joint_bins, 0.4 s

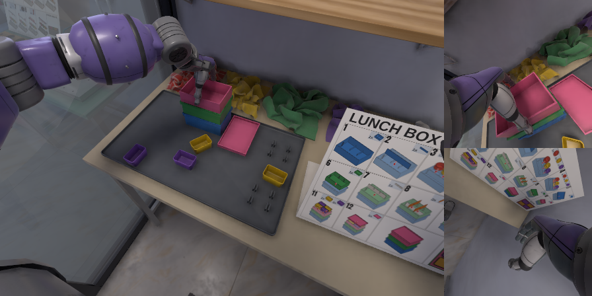R joints -12 147 23 132 114 -79 71, 261 -272 281, -79 -26 -55, 60 -48 -64, 46, tips 15 16 124, 21 78 125, 4 78 125, -12 79 122. L joints 89 56 -78 89 54 -53 41, 597 289 145, 0 0 -100, -100 2 0, 67, tips 15 9 124, 15 -102 125, 6 -45 63, -10 -43 56. Torso joints 467. Base. Head 24 54. Camera 136 30 566, 54 24 -81, 41 -91 0

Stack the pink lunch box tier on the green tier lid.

128 128 128 128 128 128 128 122 128 128 128 128 128 128 128 128 128 128 128 128 129 128 128 129 128 127 128 177 128 128 128 128 128 128 128 128 128 128 128 128 128 128 128 128 128 128
